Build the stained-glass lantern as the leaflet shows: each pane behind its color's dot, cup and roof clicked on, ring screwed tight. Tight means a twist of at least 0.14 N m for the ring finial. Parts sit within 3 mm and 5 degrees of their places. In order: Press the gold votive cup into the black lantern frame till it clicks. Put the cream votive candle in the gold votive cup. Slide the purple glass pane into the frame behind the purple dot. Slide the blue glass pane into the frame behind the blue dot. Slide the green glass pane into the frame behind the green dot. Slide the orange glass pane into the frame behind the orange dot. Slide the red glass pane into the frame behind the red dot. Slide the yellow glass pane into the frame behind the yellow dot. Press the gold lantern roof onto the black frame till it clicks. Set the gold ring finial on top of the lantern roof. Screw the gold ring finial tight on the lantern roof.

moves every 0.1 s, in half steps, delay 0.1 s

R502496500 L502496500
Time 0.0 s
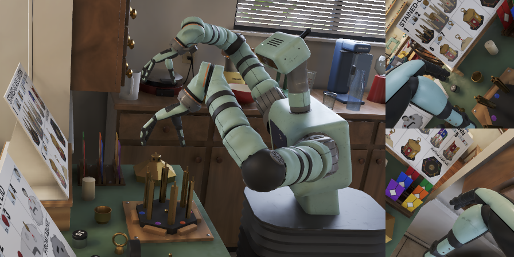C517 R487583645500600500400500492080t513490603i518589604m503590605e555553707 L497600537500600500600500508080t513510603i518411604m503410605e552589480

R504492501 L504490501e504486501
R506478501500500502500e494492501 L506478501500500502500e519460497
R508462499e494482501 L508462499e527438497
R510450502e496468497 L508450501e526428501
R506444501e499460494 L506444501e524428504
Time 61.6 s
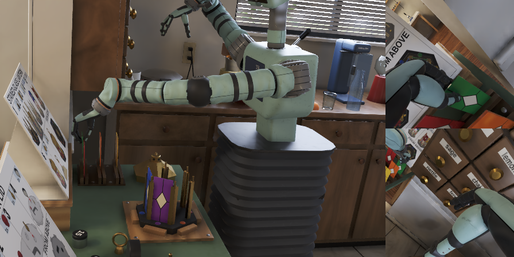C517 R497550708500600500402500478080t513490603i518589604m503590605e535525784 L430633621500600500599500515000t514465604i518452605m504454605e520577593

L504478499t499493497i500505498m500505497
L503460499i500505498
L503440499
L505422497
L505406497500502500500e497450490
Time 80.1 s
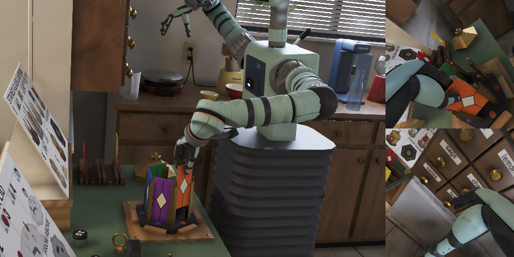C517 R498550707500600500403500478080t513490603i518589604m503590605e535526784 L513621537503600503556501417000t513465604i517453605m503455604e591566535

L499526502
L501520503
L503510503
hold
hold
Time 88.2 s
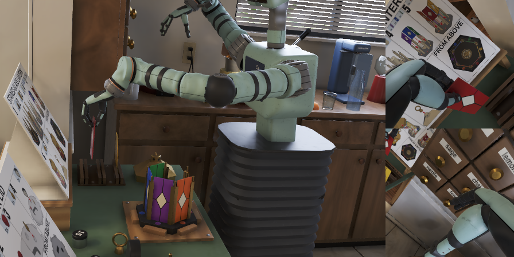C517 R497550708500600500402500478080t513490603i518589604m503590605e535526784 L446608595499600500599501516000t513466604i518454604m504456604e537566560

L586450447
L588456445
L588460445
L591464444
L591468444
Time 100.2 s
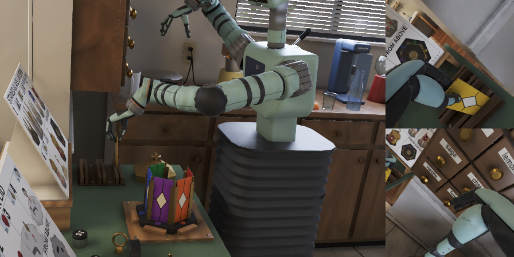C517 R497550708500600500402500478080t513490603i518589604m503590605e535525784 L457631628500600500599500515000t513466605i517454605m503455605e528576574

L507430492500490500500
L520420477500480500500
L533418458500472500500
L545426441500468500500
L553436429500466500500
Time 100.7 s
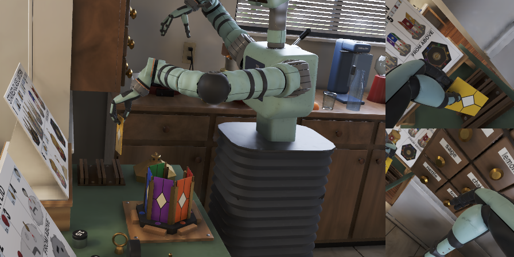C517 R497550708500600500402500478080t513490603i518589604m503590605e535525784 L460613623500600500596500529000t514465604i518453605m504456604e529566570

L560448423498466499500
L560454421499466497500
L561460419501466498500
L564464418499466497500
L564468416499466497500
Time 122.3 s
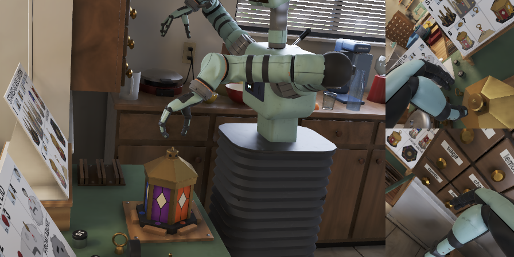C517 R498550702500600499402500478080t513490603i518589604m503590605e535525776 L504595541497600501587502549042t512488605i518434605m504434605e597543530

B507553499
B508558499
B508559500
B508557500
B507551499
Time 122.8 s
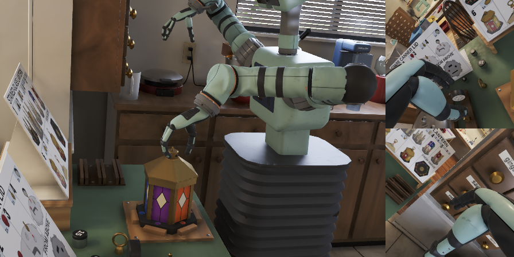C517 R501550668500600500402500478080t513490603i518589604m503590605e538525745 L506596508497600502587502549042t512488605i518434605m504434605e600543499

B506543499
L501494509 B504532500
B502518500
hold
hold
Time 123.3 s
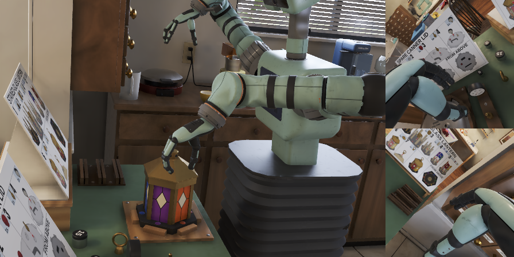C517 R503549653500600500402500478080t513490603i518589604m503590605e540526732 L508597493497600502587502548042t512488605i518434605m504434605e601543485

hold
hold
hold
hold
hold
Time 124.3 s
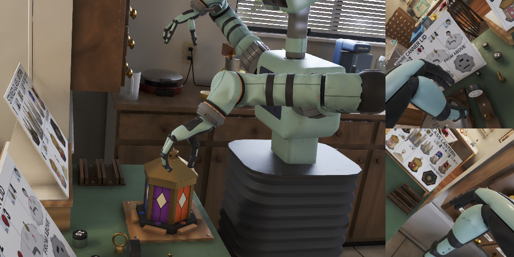C517 R502550655500600500402500478080t513490603i518589604m503590605e540525731 L507597495497600502589502546045t512490605i518432605m504432605e601543485

L478534509498524499500
L473542512497530501500
L470544515497534501500
L468544515500536500500
L468546515500534500500
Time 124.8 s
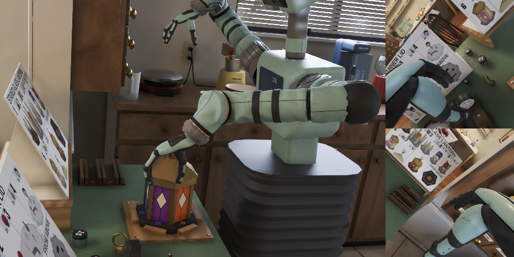C517 R502550655500600500402500478080t513490603i518589604m503590605e540525731 L498610498498600501599501517050t512492605i518429605m504429605e592551483

L468548515497534501500
L468546513497534501500
L470546513500534500500
L470546515500536500500
L468546515497536501500
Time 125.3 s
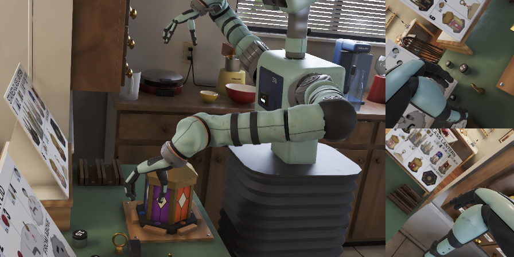C517 R502550655500600500402500478080t513490603i518589604m503590605e540525731 L490622501499600501599501487050t512492605i518429605m504429605e584559483

L468546515497534501500
L468546515498534499500
L470544513498534499500
L473540512499530502500
L478532509499526502500
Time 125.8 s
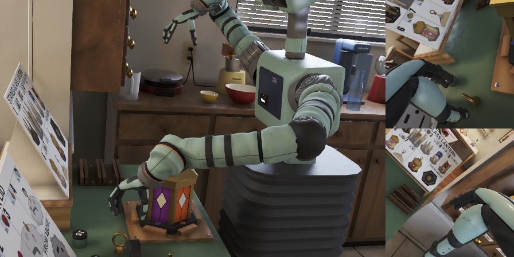C517 R502550655500600500402500478080t513490603i518589604m503590605e540525731 L480637505500600501589501454050t512492605i518429605m504429605e570574488

L485522508498518499500
L489512507498512499500
L496504505
hold
hold
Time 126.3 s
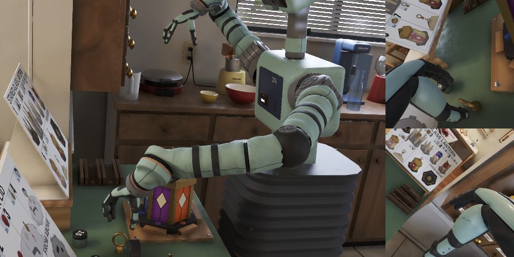C517 R502550655500600500402500478080t513490603i518589604m503590605e540525731 L477641506500600500583500445050t512492605i518429605m504429605e566579491

hold
hold
L501496498
hold
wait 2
L503510499499498502500t500501500
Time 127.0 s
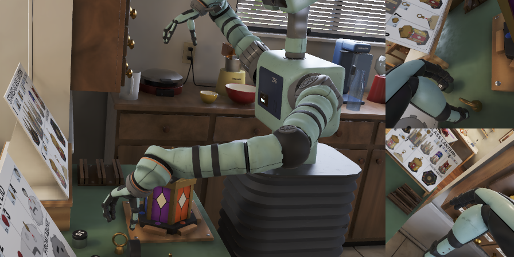C517 R502550655500600500402500478080t513490603i518589604m503590605e540525731 L477641506500600500584500445050t512492605i518429605m504429605e566579491

L501526496499496502500
L502540494500496500500
L501550496500496500500
L501550498e489526513
L502546501
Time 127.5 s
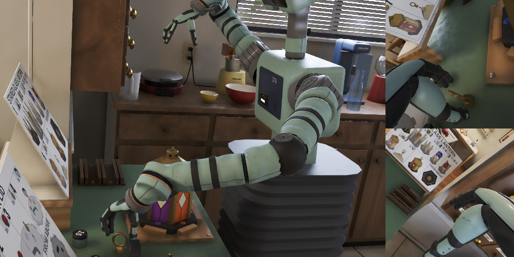C517 R502550655500600500402500478080t513490603i518589604m503590605e540525731 L477653505500600500585500448051t512493605i518429605m504429605e564585493

L502534501
L504522501
L504510501
hold
hold
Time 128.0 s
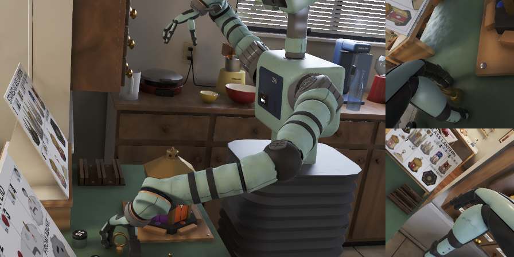C517 R502550655500600500402500478080t513490603i518589604m503590605e540525731 L477659505499600500585500448051t512493605i518429605m504429605e564589495

Lt501498500i500503500m500503500
Lt501496500i500506500m500505500
Lt500495500
Li500505500m500505500
Lt500496500i500505500m500505500
Lt500496500i500505500m500505500
Lt500496500i500504500m500505500
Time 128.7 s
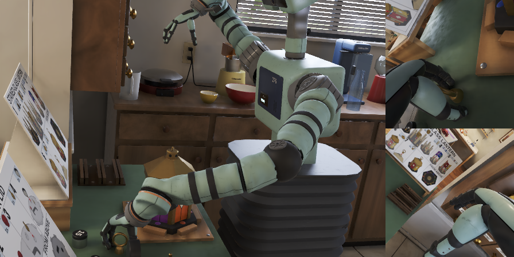C517 R502550655500600500402500478080t513490603i518589604m503590605e540525731 L477659504500600500585500448038t513488605i518437605m504436605e564589495

Lt500496500i500504500m500505500
Lt500495500i500504500m500505500
Lt500495500i500504500m500505500
Lt500495500i500504500m500505500
Lt500494500i500504500m500505500
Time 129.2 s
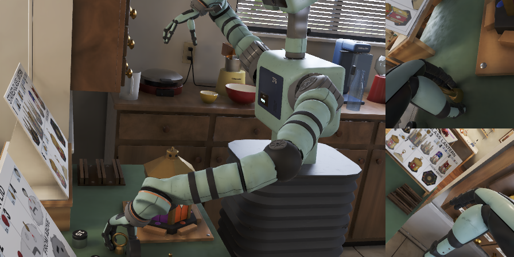C517 R502550655500600500402500478080t513490603i518589604m503590605e540525731 L477659504500600500585500448027t513483605i518443605m504443605e563588495

Lt500494500i500504500m500505500
Lt500494500i500504500m500505500
Lt500493500i500505500m500505500
Lt500493500i500505500m500506500
Lt500497499i500501500m500501499
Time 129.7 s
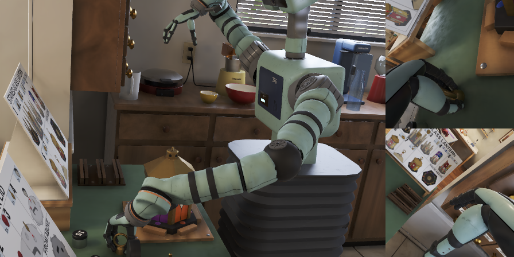C517 R502550655500600500402500478080t513490603i518589604m503590605e540525731 L477658505500600500585500448015t513477606i518449606m504450606e563588495

Lt501491497i500504498m500502498
Lt501485495i499507497m500504497
Lt502481493i499510496m500506497
Lt501482495
Lt501486496i500508498
Lt501488497i500507498m501506498
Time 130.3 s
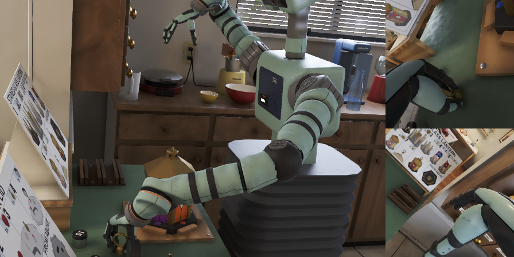C517 R502550655500600500402500478080t513490603i518589604m503590605e540525731 L477659505500600500585500448013t513475605i518449605m503450605e564589495

Li500506498m501505498
Lt500488497i499506498
Lt501486496i499507498m500506498
Lt501484495i499508497m500506497
Lt501483494i499510496m500507497
hold
Lt500488497i499506498m501505498
hold
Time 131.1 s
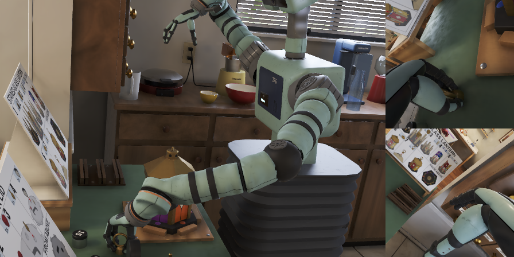C517 R502550655500600500402500478080t513490603i518589604m503590605e540525731 L477659505500600500585500448013t513475604i518450605m503450605e564589495

hold
Li500506498m500505498
Lt501486496i500507498m500506498
L502496501t501484495i500508497m500506497
L500482500t501483494i499509497m500507497
L500466500500496500500t501486495i499508497
L503452503500486500500t501489497i500506498m501506497
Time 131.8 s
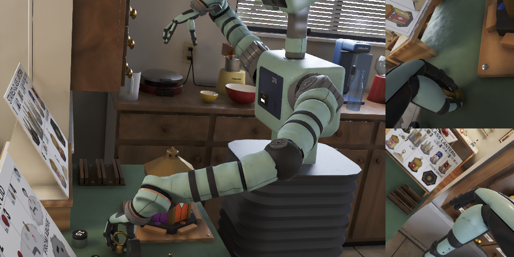C517 R502550655500600500402500478080t513490603i518589604m503590605e540525731 L477657504500600500586500448012t512475604i518449605m503450606e564588494

L504442506500476500500t501488496
L508436509502470501500t501486496i500508497m501507497
L508432513502466501500t501484495i499509497
L511432518500464500500
L514434522500462500500
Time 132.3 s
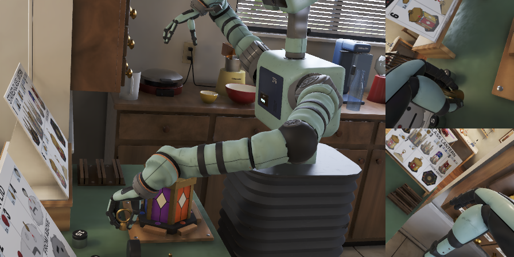C517 R502550655500600500402500478080t513490603i518589604m503590605e540525731 L478639507499600499597500475013t512475604i518449605m504449606e569571488

L515436524502462501500m500508496
L516438527503464499500
L520438530501464498500
L521440532500464500500
L521442537502464501500
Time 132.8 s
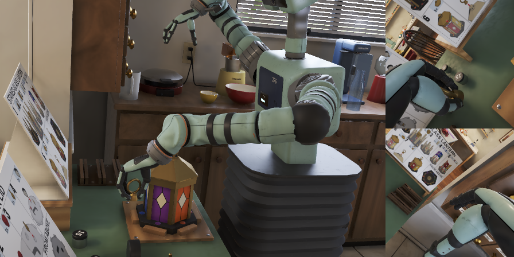C517 R502550655500600500402500478080t513490603i518589604m503590605e540525731 L483623514499600499600501510012t512475604i518450605m503450605e572561486

L523444537503464499500e490472505
L525448540501464498500e485470508
L526450542501464498500
L528450543501464498500
L529456546501462498500
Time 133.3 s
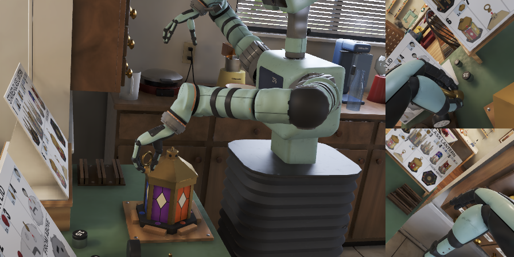C517 R502550655500600500402500478080t513490603i518589604m503590605e540525731 L488610524499600500592501540012t512475604i518450605m503450605e570555488

L528458547501462498500
L530458548501464498500
L532462551499464497500
L533468553501464496500
L532478551501468496500
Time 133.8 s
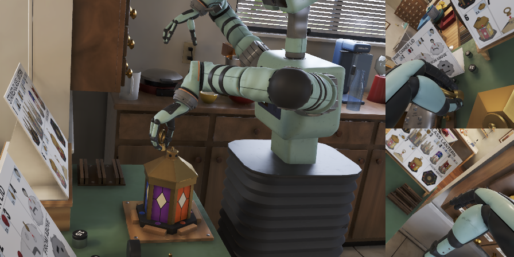C517 R502550655500600500402500478080t513490603i518589604m503590605e540525731 L497599538499600500570501571012t512475604i518450605m503450605e559545495

L529486546501470498500
L525498538499474497500
L520508528499480497500
L513514517501484498500
L508514509501488498500t501489497i499506498m501506498
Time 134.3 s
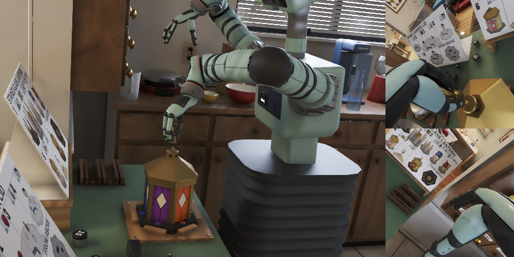C517 R502550655500600500402500478080t513490603i518589604m503590605e540525731 L503600547499600500553501585012t512475604i518450605m503450605e550538503

L504508501
hold
hold
hold
hold
Le499496504
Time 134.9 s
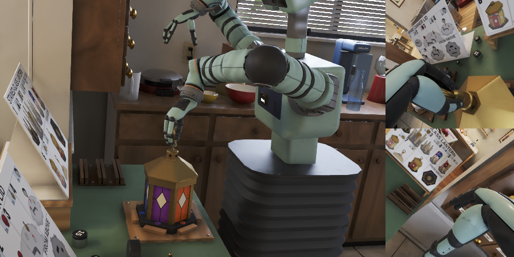C517 R502550655500600500402500478080t513490603i518589604m503590605e540525731 L503601547500600500551500586013t512475604i517449605m504450606e549538504

L504498501
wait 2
L502496501
hold
L502498501
L503506499
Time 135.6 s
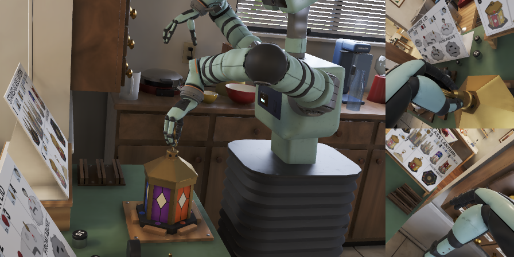C517 R502550655500600500402500478080t513490603i518589604m503590605e540525731 L503601547500600500551500586013t512475604i517449605m504450606e549538505

L503512497
L503514497e499504497
L503512499502504501500e500502500
L502506501502530501500t501488497i500507498m500506497e515522480
L503504499500560500500t501486496i500508497m500507497
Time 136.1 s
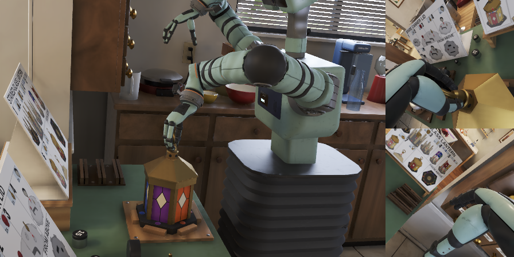C517 R502550655500600500402500478080t513490603i518589604m503590605e540525731 L503604547500600500555500584013t512476605i517450605m503450606e550540503

L503504499500584500500t501484495
L503504499503600499500t501483495i500509497m501507497
L503504499502606501500
L501502498499608502500
L500502500500608500500
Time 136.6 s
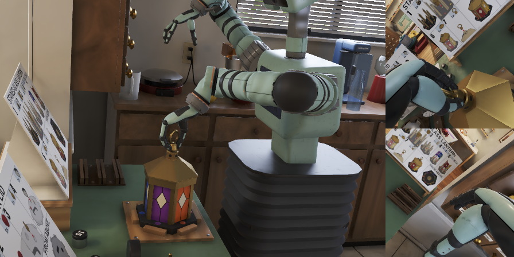C517 R502550655500600500402500478080t513490603i518589604m503590605e540525731 L503605547501600501597499523012t513476605i518450605m503450605e566549490

L500504500502606501500
L501504498502606501500
L501502498502606501500
L500502500502606501500
L500502500502606501500
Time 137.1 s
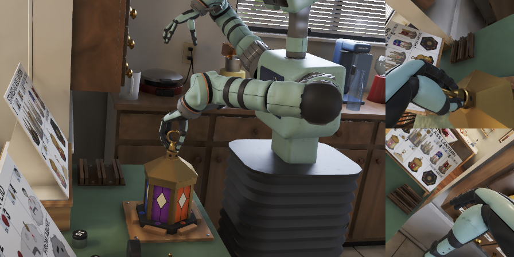C517 R502550655500600500402500478080t513490603i518589604m503590605e540525731 L503605548501600499572499430012t514475605i518450605m504451605e575552486

L500502500502606501500
L500502500502604501500t498484495
L500502500502594501500
L500502500500578500500e443508532
L500502500499544502500
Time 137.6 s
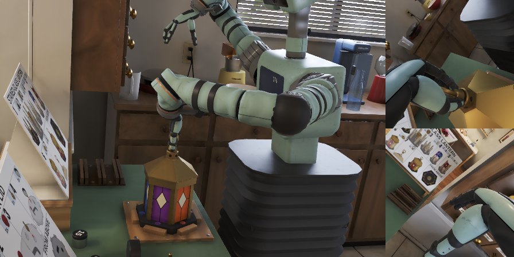C517 R502550655500600500402500478080t513490603i518589604m503590605e540525731 L503605548501600500484500401012t514475605i518449605m504450605e560561492

L500502500500516500500
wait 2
Lt498488496i499508497m500506497
Lt499496499i500503499m500502499
Lt500501500i500499500m500499500
Lt500501500i500499500m500498500
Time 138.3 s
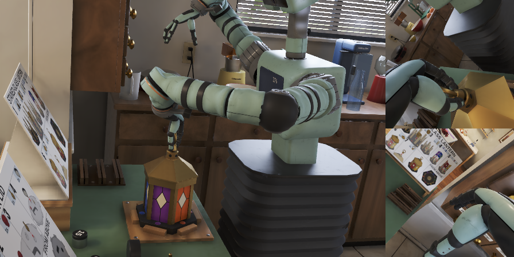C517 R502550655500600500402500478080t513490603i518589604m503590605e540525731 L503605548501600500465500406014t515476605i519449605m504450605e556561494

Lt500502500i500498500m500497500
Lt499502500i500498500m500497500
Lt499505500i500494500m500492500
Lt499511500i499488500m500488500
Lt499514500i499481499m500484500
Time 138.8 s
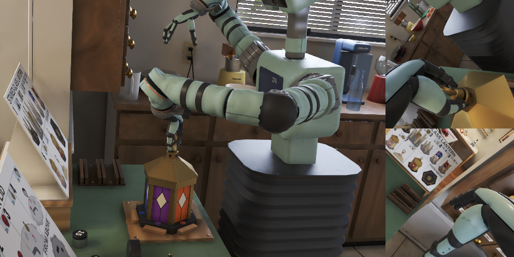C517 R502550655500600500402500478080t513490603i518589604m503590605e540525731 L503605548501600500465500406023t514480605i519444605m504444605e556561494

Lt499511500i499487500m500487500
Lt499506500
Li500500501
Li500501500
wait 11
L502496501
L500484500
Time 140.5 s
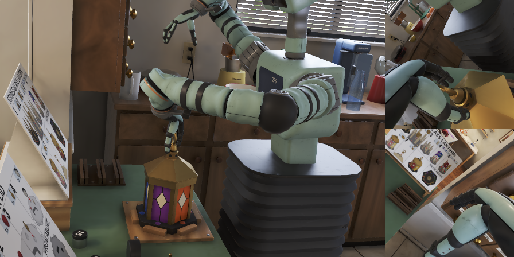C517 R502550655500600500402500478080t513490603i518589604m503590605e540525731 L503605548501600500465500406050t513493605i518430605m504429605e556561494

L501472498
L501460498
L502452501
L503452503e494502504
L502456501498494499500e492534504
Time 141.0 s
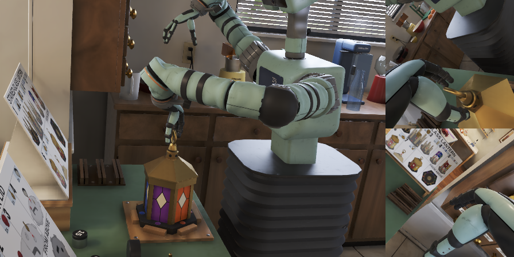C517 R502550655500600500402500478080t513490603i518589604m503590605e540525731 L503596548500600500465500406050t513493605i518430605m504429605e556558495

L503474499500460500500e517536487
L503492497500424500500
L503496497500410500500
L503496497499408502500
L504498499501406503500
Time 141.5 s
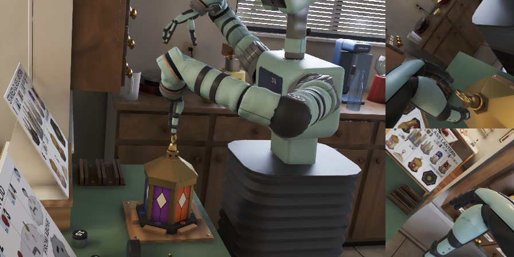C517 R502550655500600500402500478080t513490603i518589604m503590605e540526731 L503592547501600499520499402050t513493605i518430605m504429605e568560488

L503498499501406503500
L503498499502408501500
L502496501502414501500
L501496503501446503500
hold
